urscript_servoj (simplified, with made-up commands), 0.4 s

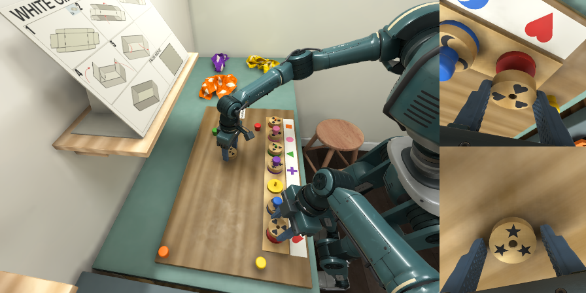R joints 71 8 -83 54 -108 82 -114, 568 -54 37, 1 1 -100, 34 94 1, 64. L joints 77 61 -103 131 -136 76 -87, 399 237 76, 40 10 -91, -24 97 0, 49. Torso joints 428. Base. Camera 482 496 658, 15 -67 -73, -99 -16 -6
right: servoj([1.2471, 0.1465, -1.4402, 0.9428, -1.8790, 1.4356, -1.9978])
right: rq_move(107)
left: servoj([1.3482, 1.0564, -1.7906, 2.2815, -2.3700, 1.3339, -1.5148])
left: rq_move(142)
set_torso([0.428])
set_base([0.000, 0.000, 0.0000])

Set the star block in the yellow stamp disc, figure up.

right: servoj([1.2413, 0.1417, -1.4430, 0.9305, -1.8810, 1.4272, -2.0036])
right: rq_move(212)
left: servoj([1.3067, 1.0414, -1.8098, 2.2497, -2.4218, 1.3037, -1.4989])
left: rq_move(165)
set_base([0.000, 0.000, 0.0003])
